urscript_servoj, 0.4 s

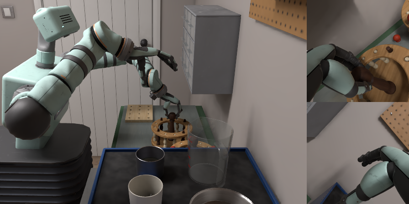R joints 91 92 -34 124 103 -87 77, 496 -236 444, 43 8 -90, 88 17 43, 81, tips 13 -10 103, 18 89 104, 3 90 105. L joints 95 51 -78 108 85 -100 123, 561 93 149, 0 -1 -100, -98 -18 0, 23, tips 13 -20 104, 20 -57 106, 5 -57 105. Torso joints 180. Base. Camera 484 -1071 710, -1 92 -39, 100 1 0
servoj([1.5898, 1.6116, -0.5848, 2.1614, 1.8014, -1.5216, 1.3361]) # right
rq_move(0) # right
set_thumb([0.013, -0.010, 0.103]) # right
set_index([0.018, 0.089, 0.104]) # right
set_middle([0.003, 0.090, 0.105]) # right
servoj([1.6628, 0.8845, -1.3621, 1.8838, 1.4788, -1.7377, 2.1446]) # left
rq_move(181) # left
set_thumb([0.013, -0.020, 0.104]) # left
set_index([0.020, -0.057, 0.106]) # left
set_middle([0.005, -0.057, 0.105]) # left
set_torso([0.180])
set_base([0.000, 0.000, 0.0000])

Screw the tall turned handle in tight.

servoj([1.5911, 1.6142, -0.5836, 2.1652, 1.8037, -1.5227, 1.3391]) # right
servoj([1.6416, 1.0287, -1.3160, 2.0088, 1.4905, -1.6853, 2.0240]) # left
rq_move(228) # left
set_thumb([0.017, -0.054, 0.090]) # left
set_index([0.017, -0.039, 0.100]) # left
set_middle([0.004, -0.043, 0.099]) # left
